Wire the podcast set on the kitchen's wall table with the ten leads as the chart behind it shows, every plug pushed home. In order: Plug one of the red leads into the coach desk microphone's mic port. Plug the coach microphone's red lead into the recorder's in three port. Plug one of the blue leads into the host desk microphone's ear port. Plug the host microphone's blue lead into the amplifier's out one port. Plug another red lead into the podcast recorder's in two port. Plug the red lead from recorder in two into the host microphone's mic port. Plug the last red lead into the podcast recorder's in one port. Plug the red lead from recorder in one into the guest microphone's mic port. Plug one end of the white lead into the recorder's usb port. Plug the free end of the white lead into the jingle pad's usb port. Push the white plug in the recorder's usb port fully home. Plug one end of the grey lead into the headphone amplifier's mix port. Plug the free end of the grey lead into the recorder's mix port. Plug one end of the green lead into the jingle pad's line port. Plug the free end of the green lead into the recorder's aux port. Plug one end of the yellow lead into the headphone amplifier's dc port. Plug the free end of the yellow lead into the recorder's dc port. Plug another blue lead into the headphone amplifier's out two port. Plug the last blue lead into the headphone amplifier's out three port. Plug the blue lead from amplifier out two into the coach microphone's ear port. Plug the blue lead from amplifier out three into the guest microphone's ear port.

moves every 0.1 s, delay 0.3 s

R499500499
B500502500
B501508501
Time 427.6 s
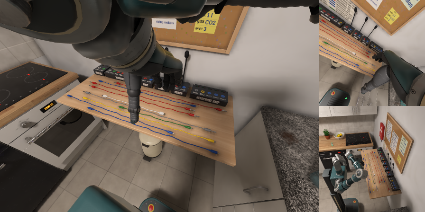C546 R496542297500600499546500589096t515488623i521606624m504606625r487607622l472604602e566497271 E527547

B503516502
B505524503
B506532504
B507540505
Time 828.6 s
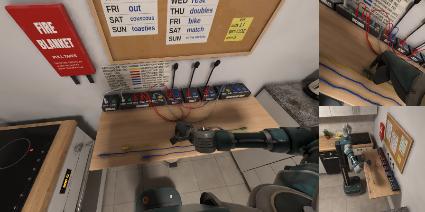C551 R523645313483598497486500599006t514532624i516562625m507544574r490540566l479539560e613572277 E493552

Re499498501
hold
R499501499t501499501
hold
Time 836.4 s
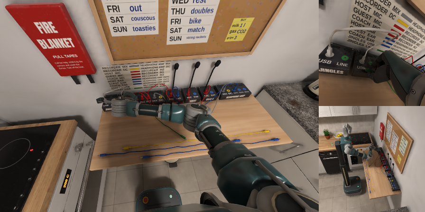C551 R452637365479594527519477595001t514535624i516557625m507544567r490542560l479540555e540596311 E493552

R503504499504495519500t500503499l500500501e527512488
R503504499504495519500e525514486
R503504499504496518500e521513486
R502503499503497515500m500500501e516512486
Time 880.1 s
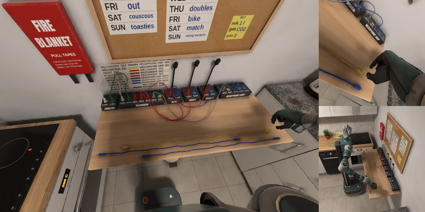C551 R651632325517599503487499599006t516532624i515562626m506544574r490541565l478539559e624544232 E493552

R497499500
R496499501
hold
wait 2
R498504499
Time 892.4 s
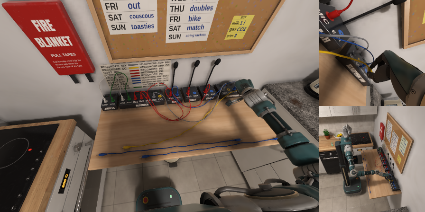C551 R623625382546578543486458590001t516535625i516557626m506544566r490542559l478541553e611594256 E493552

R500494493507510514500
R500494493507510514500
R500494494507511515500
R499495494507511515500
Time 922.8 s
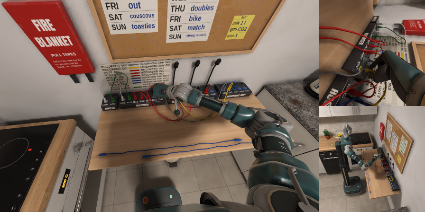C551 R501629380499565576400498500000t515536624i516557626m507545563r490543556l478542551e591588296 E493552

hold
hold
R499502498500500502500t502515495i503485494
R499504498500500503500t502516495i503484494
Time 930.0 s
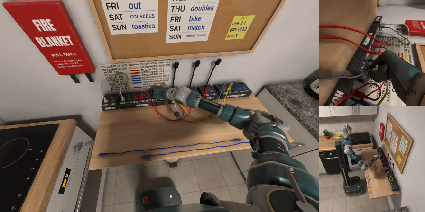C551 R501633381499564577400499500000t512537624i516557626m507545563r489543557l478542551e590589297 E493552

R499501499
R499500500
hold
hold
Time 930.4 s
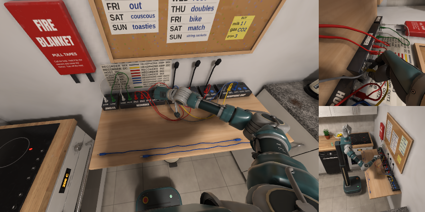C551 R501633381499563577400499499000t511537624i516557626m507545563r490543556l478542551e590589297 E493552

hold
R499500499t506528488i506471486l500500501
R499499499500500500500t505514494i503484493m500499504r500500503l501499504
R499499499t503499499i500501498m500497506r501497505l501498506
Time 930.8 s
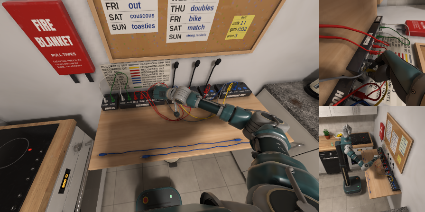C551 R501632380499564577400500500000t512537624i516557626m507545563r490543556l478542551e590589297 E493552

Rt502493500i499507499m500499506r500498505l501498507
Rt502493500i499508500r500499503
R498499498t502494501i499508501m500500502r500500502l500499503
Rt501498501i499506501m500500502r500500502
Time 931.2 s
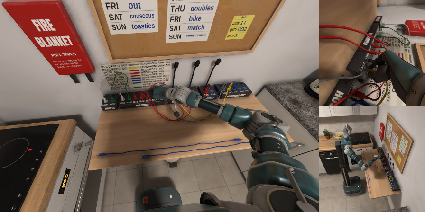C551 R501632380499564577400500500001t513535624i516558625m507543568r490541560l479540555e590589296 E493552

Rr500500502
Rt500501500m499500502r500500502
Rm499500502r500500502
Rm500500502r500500502
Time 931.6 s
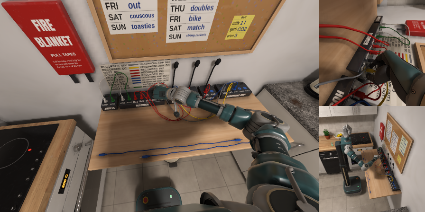C551 R501632380500564577400500500010t515529625i515564625m507543571r490540563l478539559e590589296 E493552

R498498499500499497500m500500502
R497498500499500494500
hold
R498499500500500498500
hold
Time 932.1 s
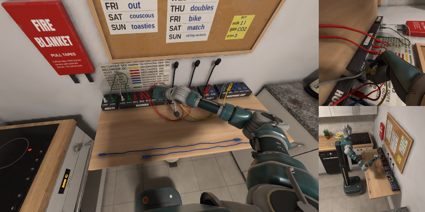C551 R500632380502565576400504499009t515530625i515564625m506543574r490540566l478539559e589588298 E493552

hold
Rt500504500i500501501
Rt500506500i500497501
hold
Rt500501500i501494500
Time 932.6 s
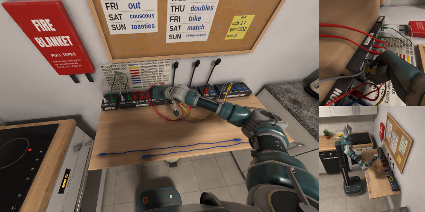C551 R500632380502565576400505499009t515530625i515563625m506543574r490540566l478539559e589588298 E493552

Ri501493500
Ri501493500
Rt500502499
Rt500510498i501492497m500500499r500500499
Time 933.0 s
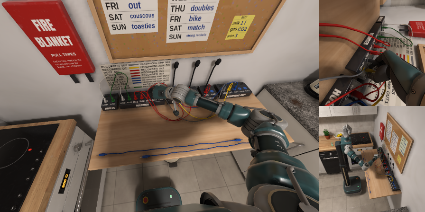C551 R500632380503565576400505499003t515533625i516559626m506543574r490540566l478539559e589588298 E493552

Rt501516496i502487495m500500497r500500497l501501498
Rt502520494i503484493
Rm500500497r500500497l501501497
Rm500500497r500500497
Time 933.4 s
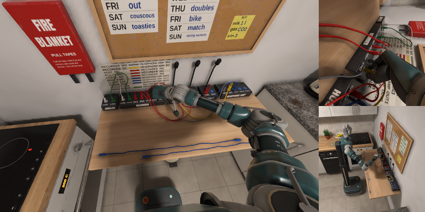C551 R500632380503565576400505499001t515533625i516555626m506543574r490540566l478539559e589588298 E493552

Rm500500497l500500498
Rm500500497r500500497l500500498
hold
Rm500500497r500501497l500501498
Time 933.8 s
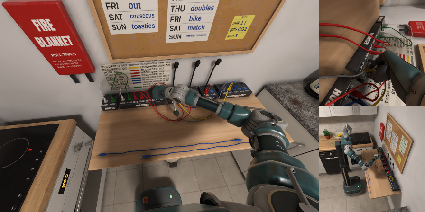C551 R501632380503565576400505499000t515535625i517556626m506543569r490540561l479540556e589588298 E493552

R500500498500500503500
R501501498501500505500m500500497r500501497l500501498
R501501498501500504500
hold
Rt502516495m500501499r500501499l500501499
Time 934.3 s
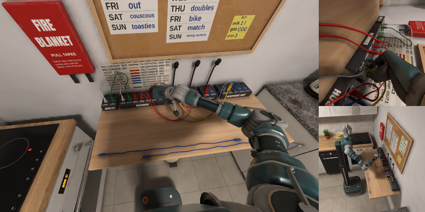C551 R501632380501565576400502499000t515535625i518556626m506543566r490541558l478541553e590588297 E493552

hold
R500501499t502519493i502479491m500502499l500500499
R501504499t504529487i504470485m500501500
R502507499t504532486i504467483
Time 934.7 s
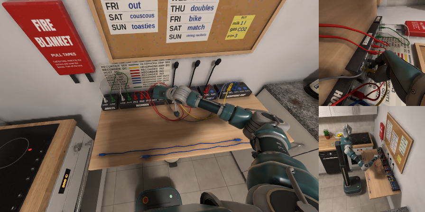C551 R501632380499564577400500499000t515536625i517556626m506544564r490542557l478542552e590589297 E493552

R504511499i503467482r499501500
R505513499t506531486m500500499
R505512499
hold
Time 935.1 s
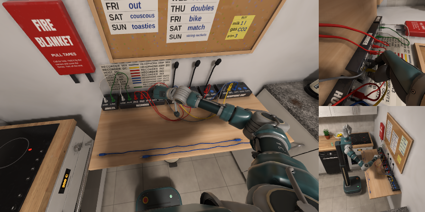C551 R501632380499564577400499499000t513537624i517556626m506545563r490542556l478542551e590589297 E493552

R502506500
R499501499
R499501499
hold
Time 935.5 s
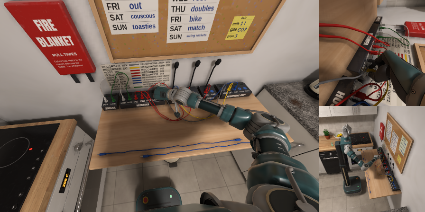C551 R501633381498563578400499498000t510538624i516557626m506545563r489543556l478542551e591589297 E493552

R500502499
hold
Rt507530486i506467483
R499501499500500500500t506522491i505475489m500500502r500499501l501499501
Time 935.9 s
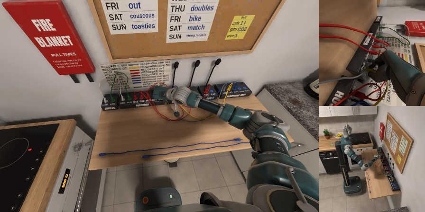C551 R501632380499564577400499499000t512537624i516557626m506545563r489543556l478542551e590589297 E493552

R498499499t504506497i501493496m500499505r501498505l501499503
R498499499500499500500t504494500i500505499m500497508r500499506l501497506
Rt503493500i499507499m500499509r500499505l501498507
Rt503493501i499508500r500500502l500499505
Ri499507500r500500502
Rt500499500i499506500m500500502r500500502l500500501
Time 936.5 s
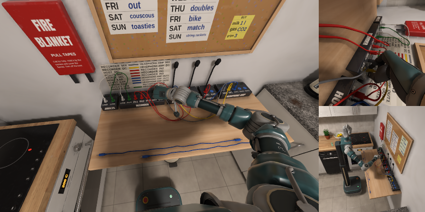C551 R500632380498564577400499498002t514534624i516558625m506543569r490541561l479539555e590588297 E493552

hold
Ri499506501r500500502
hold
R497498499501500499500r500499501
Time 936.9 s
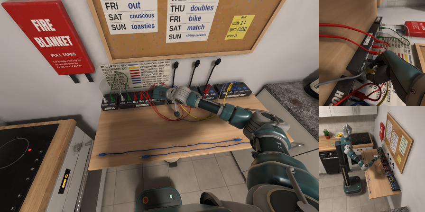C551 R500633380498564577400499498009t515529624i515563624m506543575r490541565l478539559e590588297 E493552

R497497499500500495500r500499501
R497497499499500491500i499505501
R497497500499500493500
hold
Ri499505501
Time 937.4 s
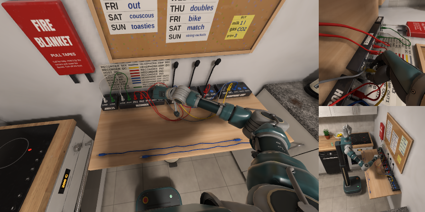C551 R500632380502564577400505498009t515530624i515564625m506543575r490540566l479539559e589587298 E493552

Ri499505501
R497500499t500502500i499502501
Rt500504500i500497500
Rt500504500i500496500
Rt500504500i501496500
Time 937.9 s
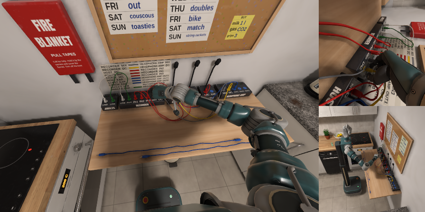C551 R501632380504564576400508498009t515530624i515564625m506543575r490540566l479539559e588587299 E493552

Rt500499500i501497500
Ri500496500
hold
Ri500496500
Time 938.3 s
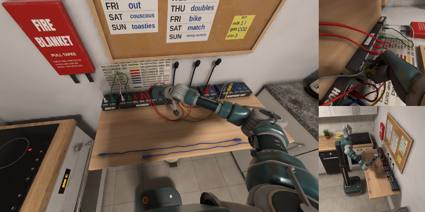C551 R500632380504564576400508498004t515533624i516559625m506543575r490540566l479539559e588587299 E493552

Rt500501500i500499500
Rt501507498i501495498m500500499r500500499
Rt501513497i502490496m500500497r500500497l501501498
Rt501516496i502486495
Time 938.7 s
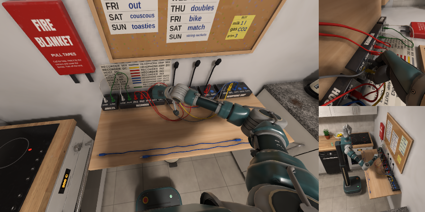C551 R500632380503564576400508498004t515531624i516556626m506543575r490540566l479539559e588587299 E493552

Ri502487495m500500497r500500497l501501497
Rm500500497r500500497
Ri502486495m500500497l500500498
Rt501514495m500500497r500500497l500500498
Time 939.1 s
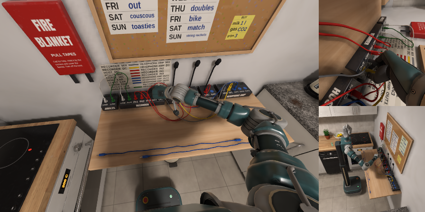C551 R500632380504564576400508498001t515534624i516555625m506543572r490540564l479539557e588587299 E493552

Rm500500497l500500498
hold
R501500499501500504500t502515495i503485494m500500497r500501497l500501498
R502500499501500508500
Rm500500497l500501498
R501500499500500503500
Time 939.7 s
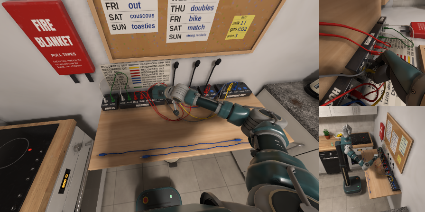C551 R500632380502564577400506498001t515534624i516555625m507544567r490540559l479540553e589587298 E493552

Rm500501498r500501499l500501499
hold
Rt501518494i502482493r499502499
R500502498t503527489i504473487
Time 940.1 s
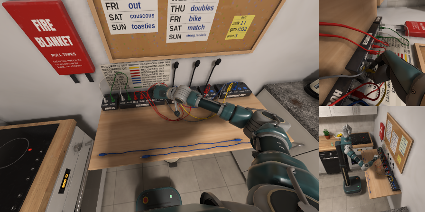C551 R501632381498564577400500498000t515534624i517556626m507544564r490541557l478541552e590588297 E493552

R501504498t504530487i506470485
R502506499t504530487i506469484
R503509499
R503511499t505530486
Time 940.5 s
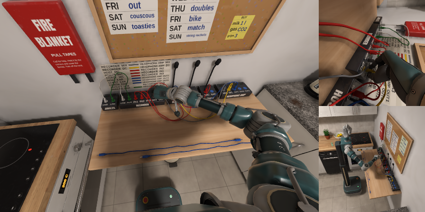C551 R501632380498564577400499498000t514535624i516556626m507545563r490543556l478542551e590588297 E493552

R504512499
hold
hold
R501506499
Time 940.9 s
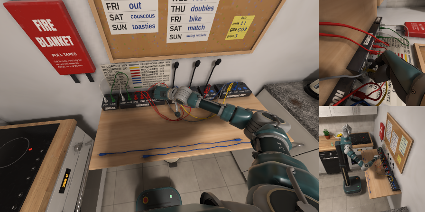C551 R502633381497563578400499498000t512537623i516557626m507545563r490543556l478542551e591588297 E493552

R499501499i507466482
R499500499
R499501499
hold
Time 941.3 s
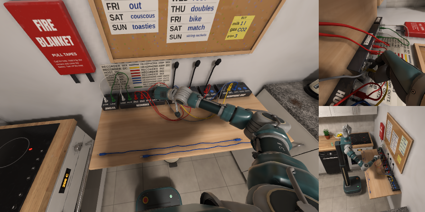C551 R501633381498564577400499498000t513537623i516557626m507545563r490543556l478542551e591588297 E493552

hold
R501502499500500502500
R502502499500500506500
R503503499500500508500
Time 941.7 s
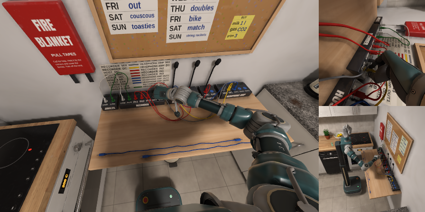C551 R501633381498564577400499498000t513537623i516557626m507545563r490543556l478542551e590588297 E493552

R503505499500500507500
R503506499499500504500
R503508499499501502500
R502510500
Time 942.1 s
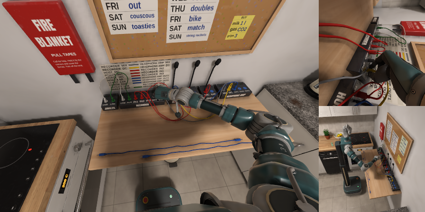C551 R501633381492563577401490498000t513537623i516557626m507545563r490543556l478542551e592589295 E493552

R502511499
hold
hold
R502507499
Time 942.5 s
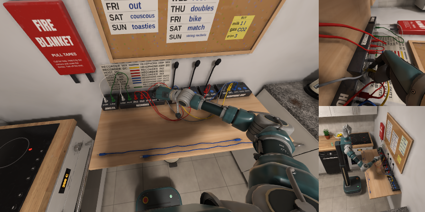C551 R502633381490563577401487498000t511538623i516557626m507545563r490543556l478542551e592589295 E493552

R501504499
R500504499
hold
hold
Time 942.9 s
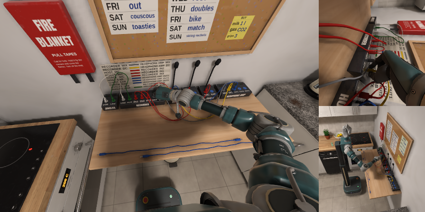C551 R502633381490563577401487498000t511538623i516557626m507545563r490543556l478542551e592589295 E493552

R502507499500500500500
R502509499500500501500
R503511499499500501500
R504513499499500501500
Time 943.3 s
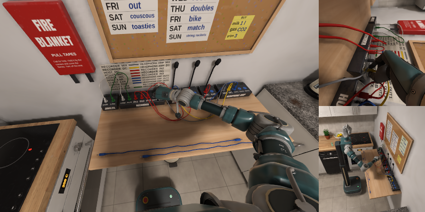C551 R502633381490563577401486498000t512538623i516557626m507545563r490543556l478542551e592589295 E493552

R504513499
R504514499498500500500
hold
hold
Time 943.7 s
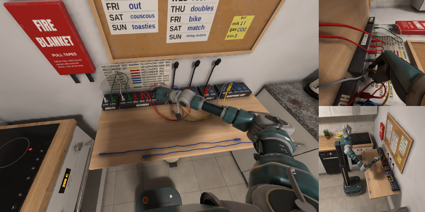C551 R502634381487562578401483497000t510539622i516558626m507545563r490543556l478542551e593589295 E493552

R503510500
R503510500499501498500
hold
hold
R500505500
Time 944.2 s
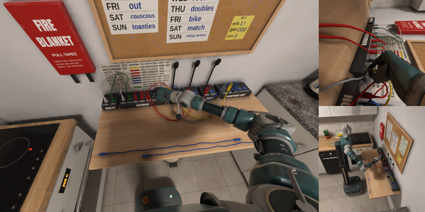C551 R502635381486562577402482497000t510539622i516558626m507545563r490543556l478542551e593589295 E493552

R499501500
R498501500
hold
hold
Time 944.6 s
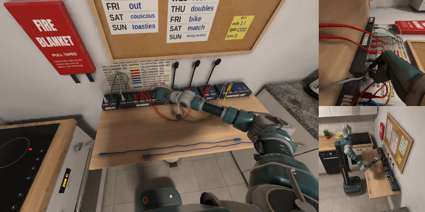C551 R502634381487562577402482498000t510539622i516558626m507545563r490543556l478542551e593589295 E493552

Rt507527488i507467483
Rt506520492i505475488m500500502r500499502l500499501
Rt504505499i501491496m500499507r501497504l501497503
Rt504495501i500503499m500499506r500498508l501498507
Rt504494501i500505499m500499508r500499507
Rt504493501r500500505l500500504
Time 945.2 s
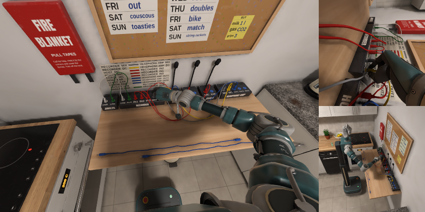C551 R502634381488563577401483498000t511538623i516557626m507545563r490543556l478542551e592589294 E493552

Rt502496501i500503500l500500502
Rt501498501m499500502r500500502
Ri499502500r500500501
R499499497i499501500
